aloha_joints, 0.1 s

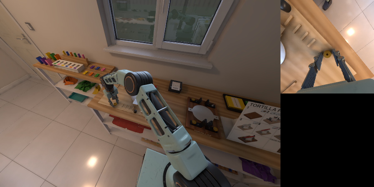R joints -47 68 20 58 -22 57 4, 384 547 32, 0 0 -100, -89 45 0, 42. Torso joints 396. Base. Camera -6 161 730, 62 22 -75, 33 -94 0
[-0.828, 1.190, 0.353, 1.011, -0.388, 0.999, 0.077, 0.30, 0.396, 0.000, 0.000, 0.000]

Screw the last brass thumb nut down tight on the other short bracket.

[-0.828, 1.189, 0.353, 1.012, -0.388, 0.999, 0.077, 0.14, 0.396, 0.000, 0.000, 0.000]
